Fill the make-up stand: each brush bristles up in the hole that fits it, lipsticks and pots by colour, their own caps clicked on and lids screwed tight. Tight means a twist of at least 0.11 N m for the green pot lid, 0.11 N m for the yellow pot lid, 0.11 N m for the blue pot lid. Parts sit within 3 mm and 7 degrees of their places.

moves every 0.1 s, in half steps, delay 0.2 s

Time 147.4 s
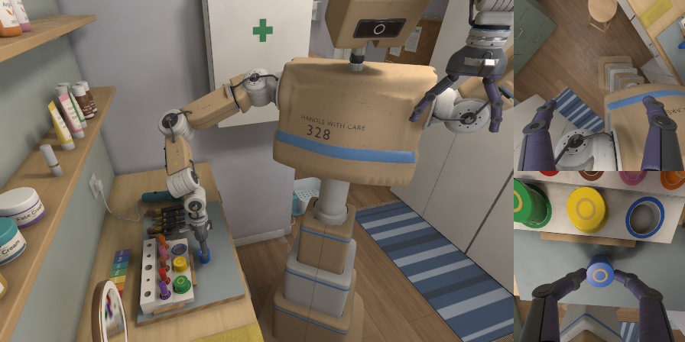C533 R451695416500600500465500594035t500475645i500527646e434594457 L604560390500600500407500536126t500575646i500426647e661502403

R502510502500568500500
R502510502500596500500
R500510502500608500500
R500510502500612500500
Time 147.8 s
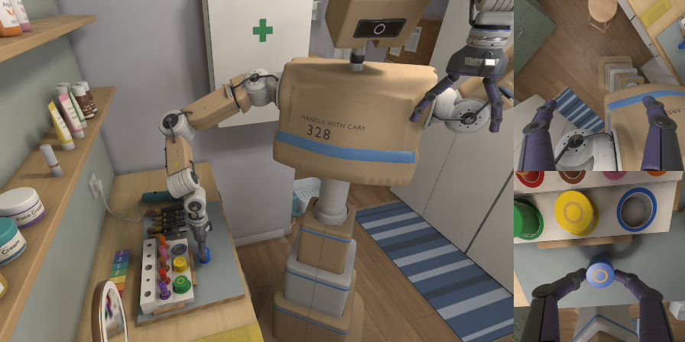C533 R451695416500600500481500598035t500475645i500527646e434595458 L604560390500600500407500536126t500575646i500426647e661502403

R500510502500616500500
R501512504500616500500
R501512504500612500500
R503512504500614500500
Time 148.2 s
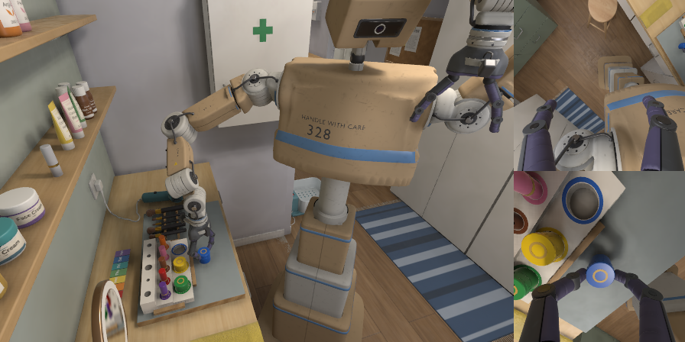C533 R451695416500600499562500578035t500475645i500527646e435598459 L605561390500600500407500536126t500575646i500426647e661502403

R503512504502614500500
R503510504502612500500
R503510504500616500500
R503512504500614500500
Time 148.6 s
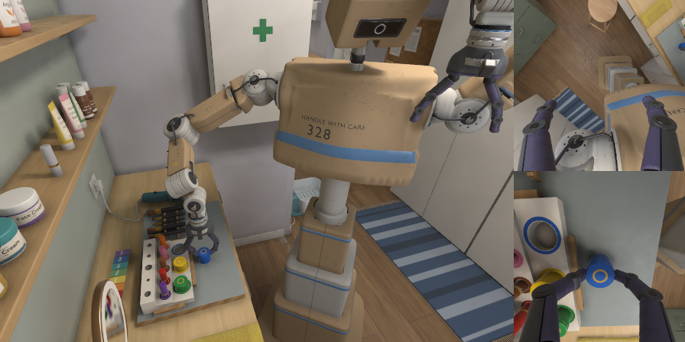C533 R451695416500600499599500513035t500475645i500527645e436600461 L605561390500600500407500536126t500575646i500426647e661502403

R503512504500614500500
R503512504500614500500
R503512504500614500500
R503512504500614500500
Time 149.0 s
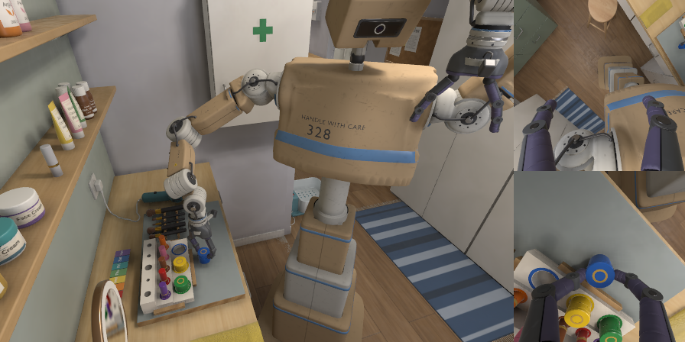C533 R451695416500600500578500437035t500475645i500526645e437603462 L605561390500600500407500536126t500575646i500426647e661502403

R503512504500614498500
R503512504500614498500
R505510503500614500500
R505512503502614500500
